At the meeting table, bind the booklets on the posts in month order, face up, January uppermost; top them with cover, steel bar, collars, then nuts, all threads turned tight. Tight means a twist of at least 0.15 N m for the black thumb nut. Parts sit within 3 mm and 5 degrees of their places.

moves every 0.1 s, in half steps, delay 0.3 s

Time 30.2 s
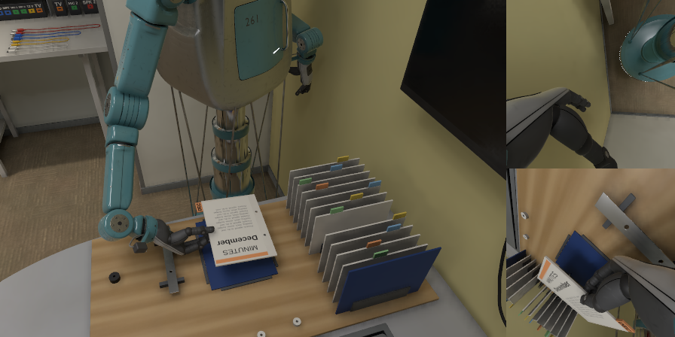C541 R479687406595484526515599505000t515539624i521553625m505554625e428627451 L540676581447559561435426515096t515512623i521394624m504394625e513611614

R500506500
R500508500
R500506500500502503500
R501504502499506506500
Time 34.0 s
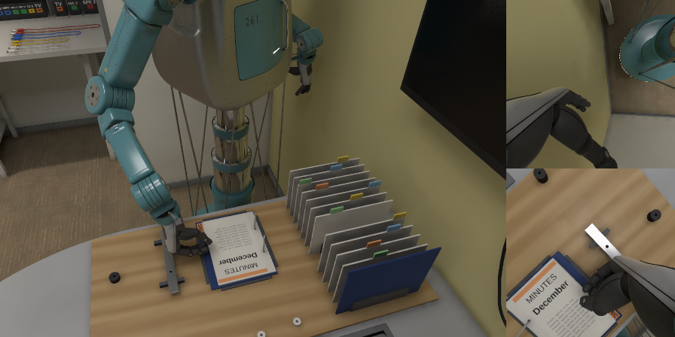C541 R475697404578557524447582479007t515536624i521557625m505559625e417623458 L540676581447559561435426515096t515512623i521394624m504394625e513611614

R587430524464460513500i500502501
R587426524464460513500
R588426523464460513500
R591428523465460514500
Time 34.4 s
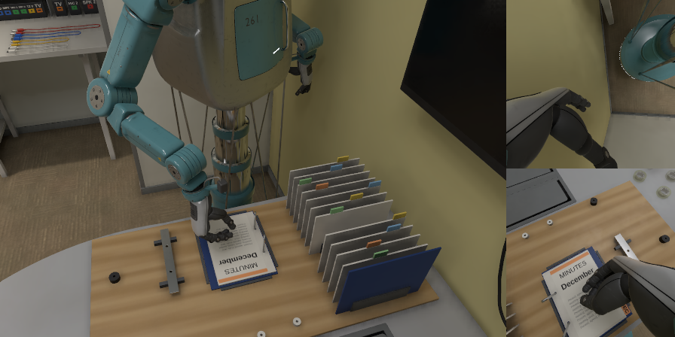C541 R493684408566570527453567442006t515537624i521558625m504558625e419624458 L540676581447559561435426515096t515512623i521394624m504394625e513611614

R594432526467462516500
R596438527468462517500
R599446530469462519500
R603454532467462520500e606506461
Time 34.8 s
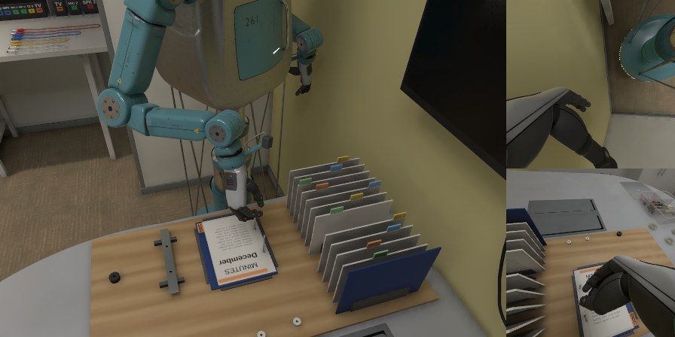C541 R508671412552582525466547418007t515536624i521558626m504558625e428627452 L540676581447559561435426515096t515512623i521394624m504394625e513611614

R607464536469464522500e615498469
R607474541470464523500
R607486546471464525500
R602498550471464525500
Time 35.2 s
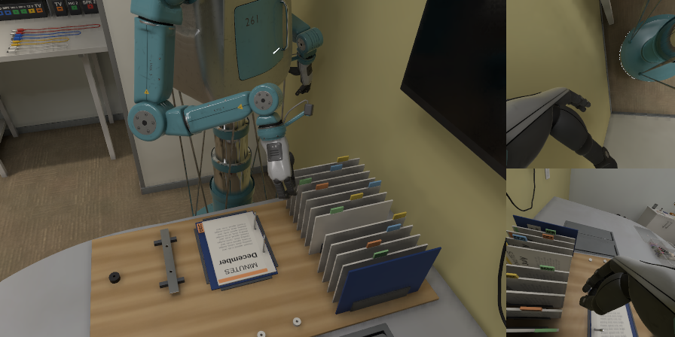C541 R531658419533594514489518402007t515536624i521558626m504558625e448630444 L540676581447559561435426515096t515512623i521394624m504394625e513611614

R588508548474468522500
R569518543479474519500
R542530531489484511500
R521538517494492505500e515498506
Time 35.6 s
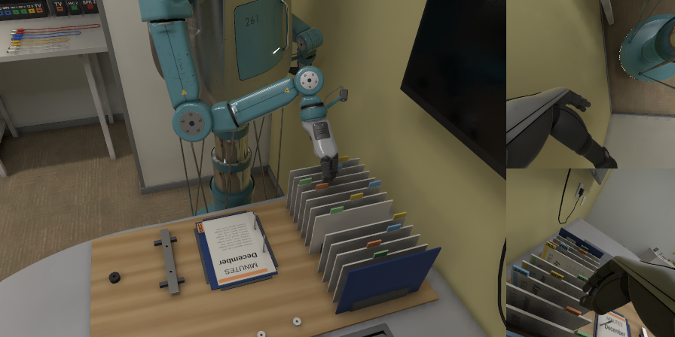C541 R552655427513599498514496401007t515536624i521558626m504558625e472627443 L540676581447559561435426515096t515512623i521394624m504394625e513611614

R505538506498496501500
R500530500
R500518500
hold
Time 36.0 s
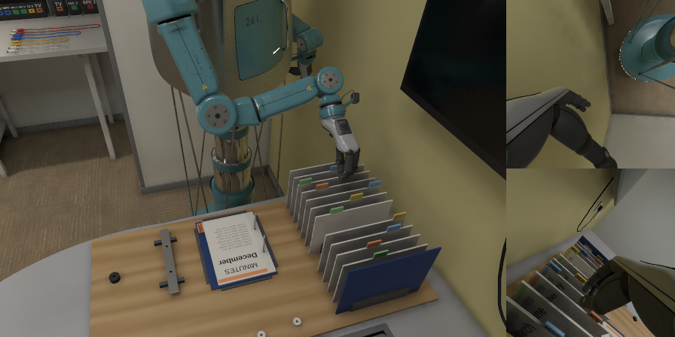C541 R562659433504599489527488404007t515536624i521558626m504558625e482625446 L541676581447559561435426515096t515512623i521394624m504394625e513611614

hold
hold
hold
R498512501
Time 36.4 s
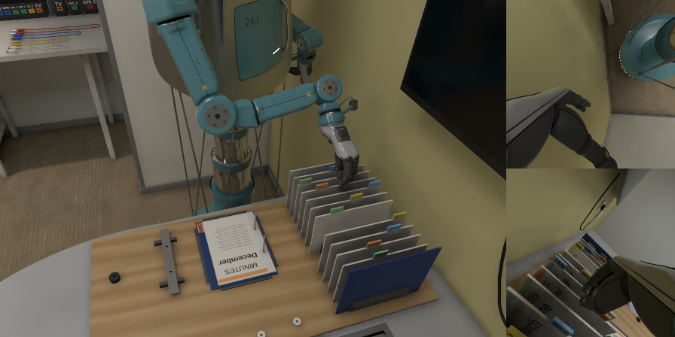C541 R562665434504599488528488405007t515536624i521558626m504558625e482626446 L540676581447559561435426515096t515512623i521394624m504394625e513611614

R498522501
R498526501
R500524500
R500524500
R500520500t500503500i500496500m500498501
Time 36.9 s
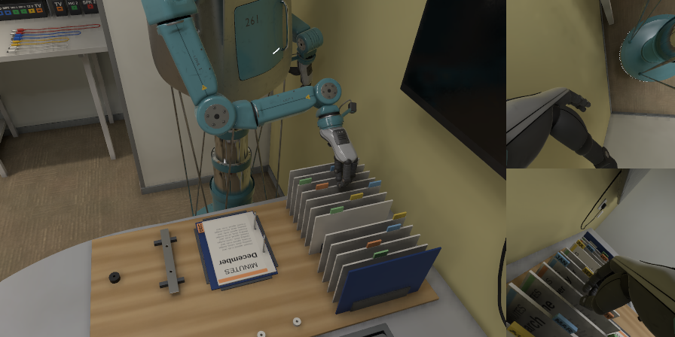C541 R562667434504599489528488405007t515536624i521558626m504558625e481626447 L540676581447559561435426515096t515512623i521394624m504394625e513611615

R502512499t500505500i500494500m500496501
R502504496i500494500m500496500
Ri500498499m500494499
R500498497t501504498i500496498m500499499
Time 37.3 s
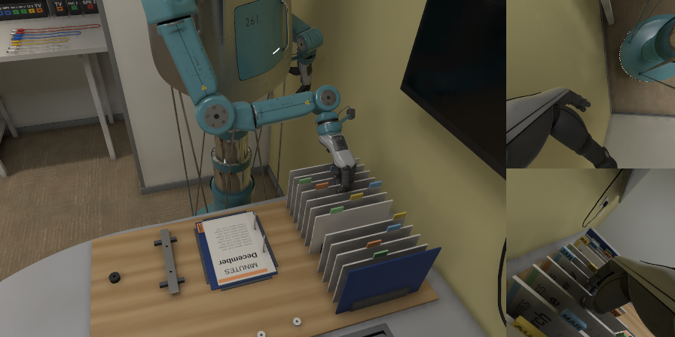C541 R562672434504599489528488405005t515537624i521557626m504557625e481627448 L540676581447559561435426515096t515512623i521394624m504394625e513611615

R500488500t502511496i499493497m500498498
R500474500501500502500t502516494i499489496m500497498
R500462497512500503500t502516494m500496498
R502458496522500506500
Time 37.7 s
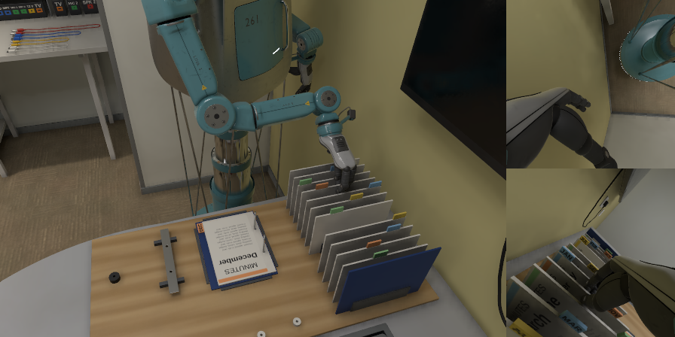C541 R562672433504599489528488405001t515538624i521554625m504554625e481627448 L540676581447559561435426515096t515512623i521394624m504394625e513611615

R502470496518500507500
Rm500496498
hold
hold
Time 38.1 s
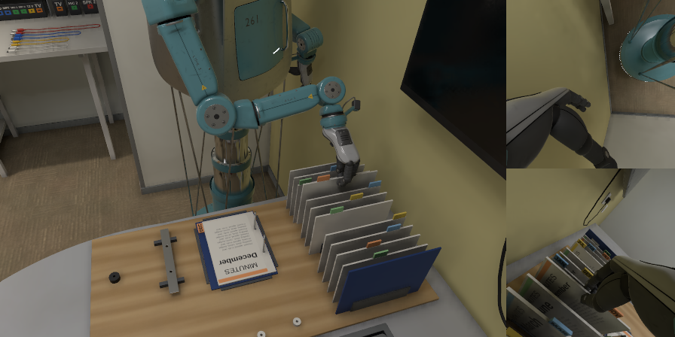C541 R562664433501600498528498404000t515540624i521553626m504554625e482626446 L540676581447559561435426515096t515512623i521394624m504394625e513611615

hold
R494476492508498497500
R483452481516498495500e481494469
R463432463525498490500
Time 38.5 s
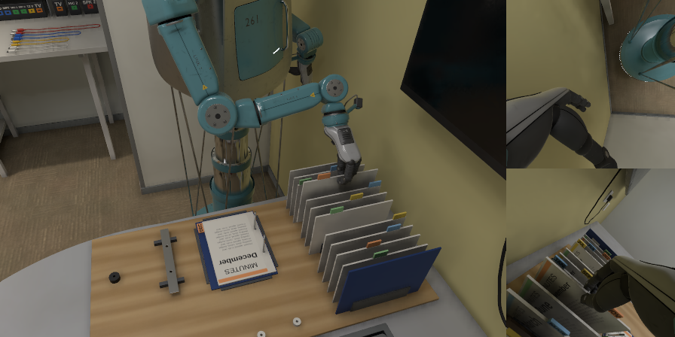C541 R562664433500600500528500404000t515540624i521553626m504554625e483625446 L540676581447559561435426515096t515512623i521394624m504394625e513611615

R447424448533498484500
R434426437537500482500
R427434435538502481500
R423448433538506481500
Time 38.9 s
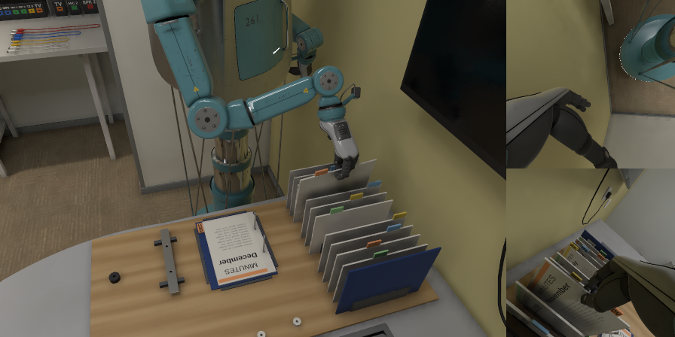C541 R557653428506599513530511405000t515540624i521553626m504554625e479624441 L541676581447559561435426515096t515512623i521394624m504394625e513611615

R421462434540510479500
R418478437541516481500
R416494441544520481500
R417512445545524483500
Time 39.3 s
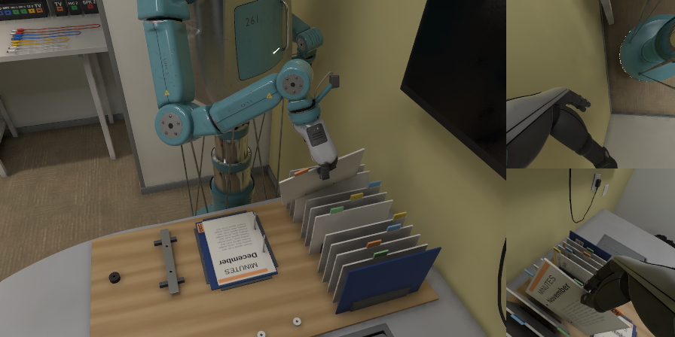C541 R543640416520590539530532410000t515540624i521553626m504554625e464624433 L540676581447559561435426515096t515512623i521394624m504394625e513611614

R418526452546528485500
R418540462549532488500
R420550471550532486500
R423558482550534486500
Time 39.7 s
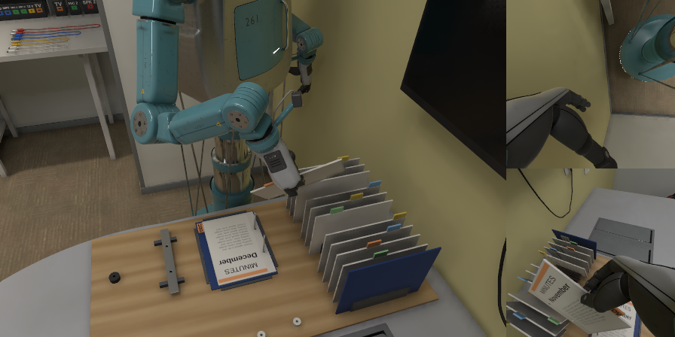C541 R526639405539569560524556421000t515540624i521553626m504554625e450625433 L540676581447559561435426515096t515512623i521394624m504394625e513611614

R425562487550536489500
R426564496548536491500
R427566501548536491500
R428566508548538491500
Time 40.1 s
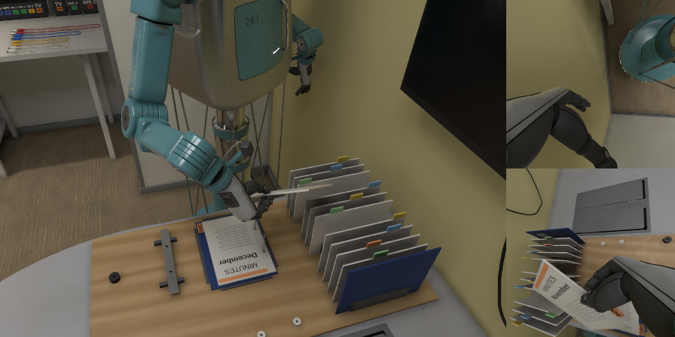C541 R510649399561540569513580441000t515539624i521553626m504554625e441627441 L540676581447559561435426515096t515512623i521394624m504394625e513611614

R428564515547540492500
R432564520544540491500
R436562522541538491500
R446552522535532493500
